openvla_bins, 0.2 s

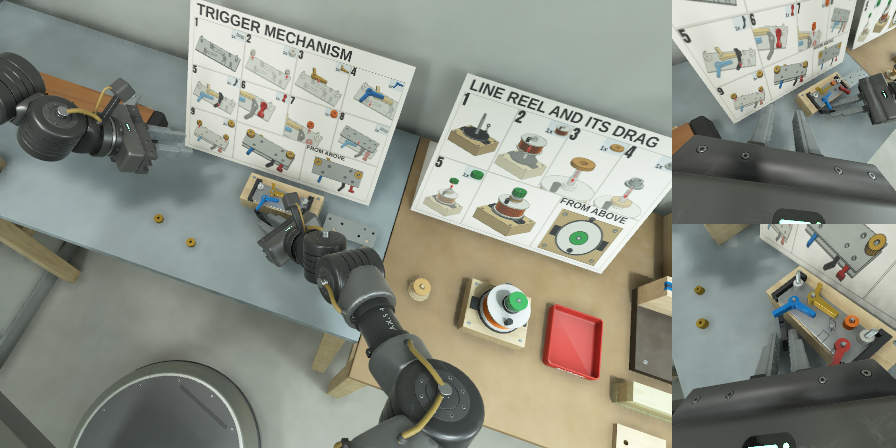R -137 -2 893, -57 -28 77, 74 -58 34, 15. L -280 -144 801, 62 -3 78, 46 83 -33, 26. Base. Camera 843, 9 -41 -91

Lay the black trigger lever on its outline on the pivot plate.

128 128 128 128 128 128 0 128 128 128 128 128 128 61 128 128 128
